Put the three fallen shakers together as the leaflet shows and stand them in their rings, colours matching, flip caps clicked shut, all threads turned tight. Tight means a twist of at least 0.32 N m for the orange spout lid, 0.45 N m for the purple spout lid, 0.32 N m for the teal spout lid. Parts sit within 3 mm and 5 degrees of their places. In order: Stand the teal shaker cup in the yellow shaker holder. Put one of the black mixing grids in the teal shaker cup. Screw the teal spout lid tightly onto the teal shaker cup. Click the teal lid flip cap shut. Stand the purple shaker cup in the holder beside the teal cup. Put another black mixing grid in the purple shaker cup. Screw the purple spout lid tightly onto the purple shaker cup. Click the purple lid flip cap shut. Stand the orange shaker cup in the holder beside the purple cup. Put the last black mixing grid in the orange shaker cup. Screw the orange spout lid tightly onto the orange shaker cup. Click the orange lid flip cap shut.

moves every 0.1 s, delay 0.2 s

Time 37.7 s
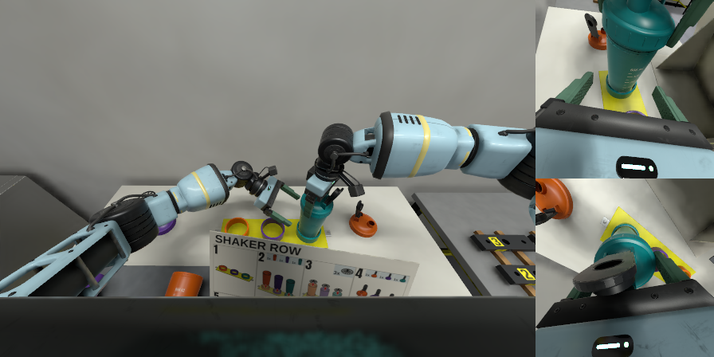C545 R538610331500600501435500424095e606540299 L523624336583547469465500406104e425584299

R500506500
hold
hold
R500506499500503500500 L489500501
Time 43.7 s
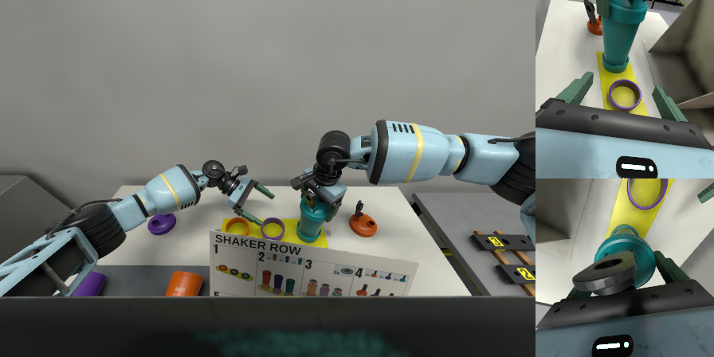C545 R538614332500600500441500581095e606544299 L500624337583547469465500406104e409584294

R501511500500532500500
R501511500500545500500e500504500
R501511499500554500500e501503500
R501511499500558500500
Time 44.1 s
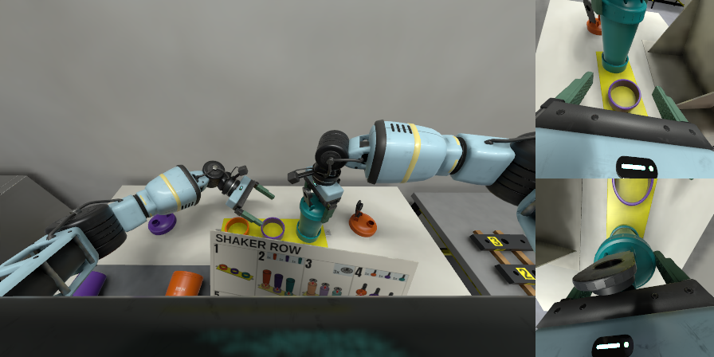C545 R538614332500600500471500596095e606544300 L501625337583547469465500406104e409584295

R502511499500558500500
R502511500500558500500
R502511500500557500500
R502511500500550500500e500504500
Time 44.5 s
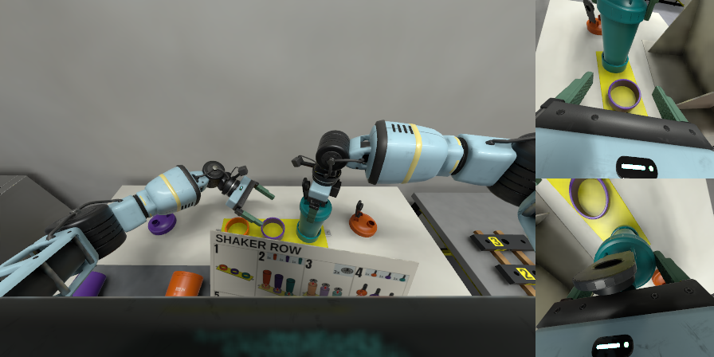C545 R538614332500600500551500586095e606544300 L501625337583547469465500406104e409584294

R502511499499541500500
R501511499499524500500
R501511498500509500500
hold
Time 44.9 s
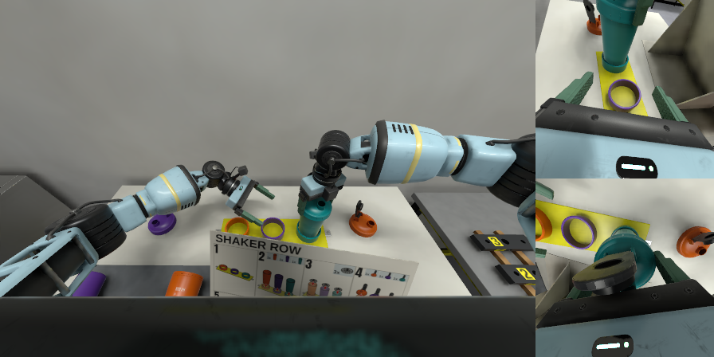C545 R538614332500600500593500537095e606545300 L501625337583547469465500406104e409584295

R501511499499502500500
hold
hold
hold
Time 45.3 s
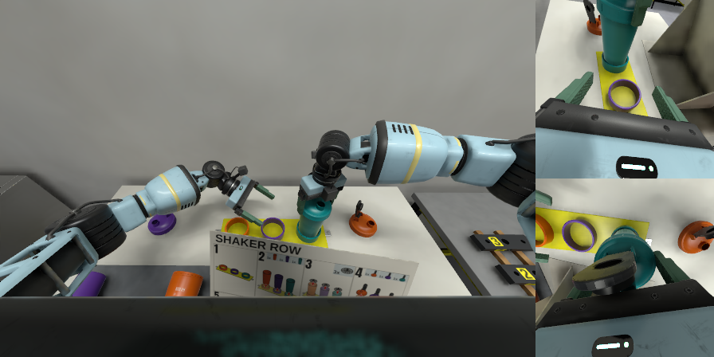C545 R538614332500600500594500535095e606545300 L501625337583547469465500406104e409584294

hold
L500500502
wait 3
Le499495502
Le498487506
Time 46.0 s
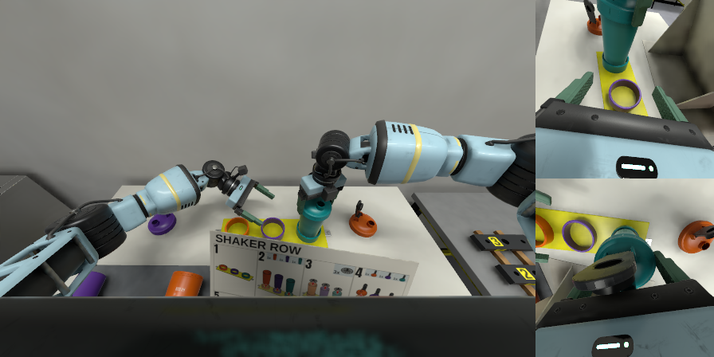C545 R538614332500600501594500534095e606545300 L500624337583547469465500406104e409584295

Le497482508
Le498481509
Le499481509
L500500502e500481508
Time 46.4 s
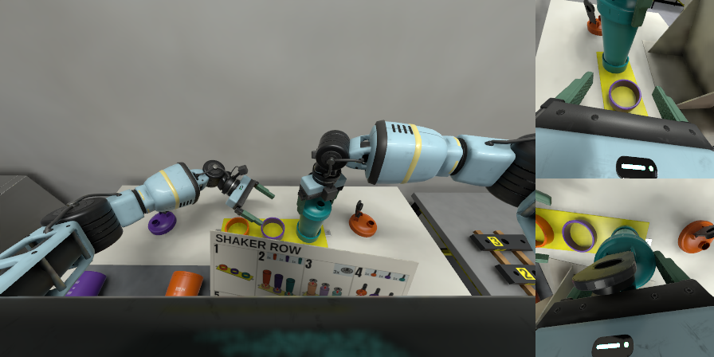C545 R538614332500600501594500534095e606545300 L501624337583547469465500406104e408579297

L500500502501500500500e501481508
Le503481508
Le504482507
Le505482507
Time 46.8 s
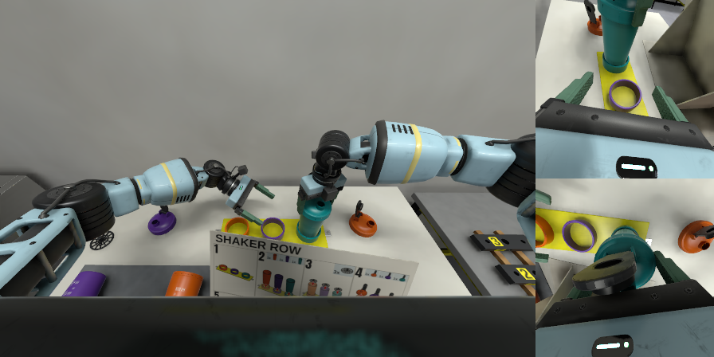C545 R538614332500600501594500534095e606545300 L501624337583547470465500406104e408571300

Le506483507
hold
Le502494503
hold
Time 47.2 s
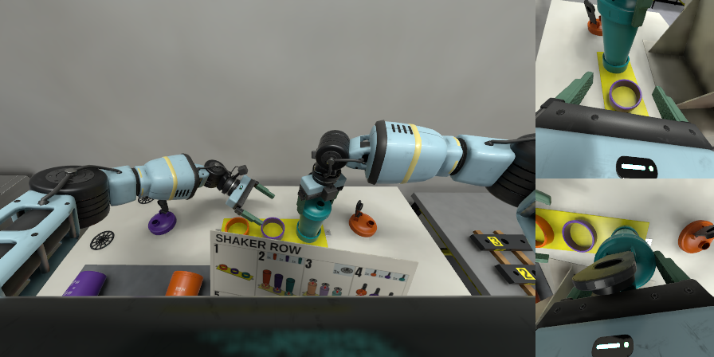C545 R538614332500600501594500534095e606545300 L501625337583547470465500406104e410563303

hold
hold
L511503499499498495500
L524507497497495489500
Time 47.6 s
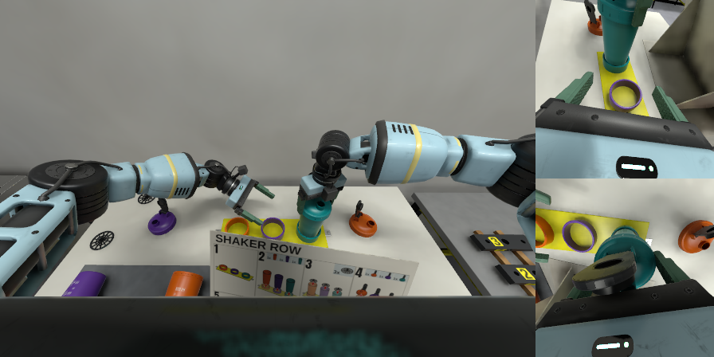C545 R538614332500600501594500534095e606545300 L501624337583547470465500406104e411562304

L540511495494491482500
L550511494493490477500
L556512492494491480500
L557510491496493485500e541537489
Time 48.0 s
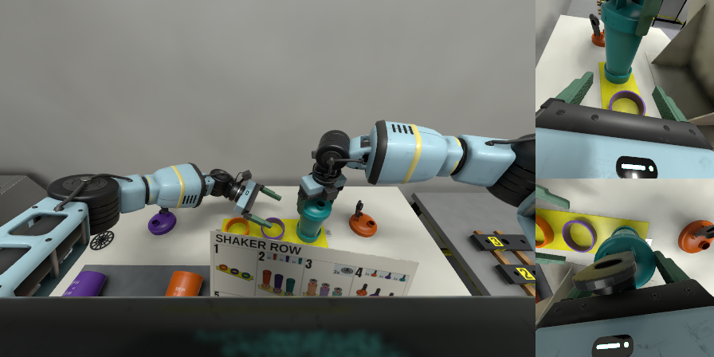C545 R538614332500600501594500534095e606545300 L510627336591532474472501404104e414572302

L548506493498496491500e538521494
L539504494
L529503496
L521502497
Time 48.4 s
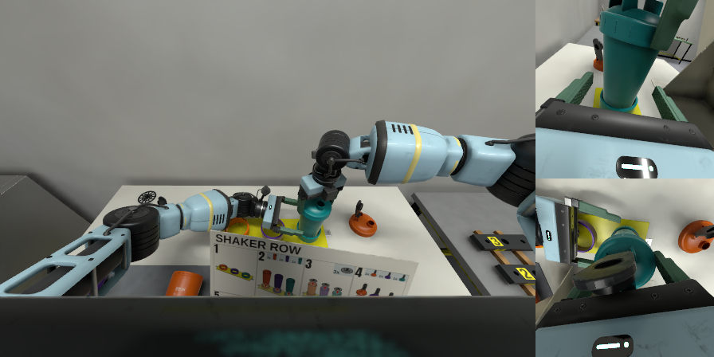C545 R538614332500600501594500534095e606545300 L533631332598509482482500402104e430589297

L511502499
hold
hold
hold
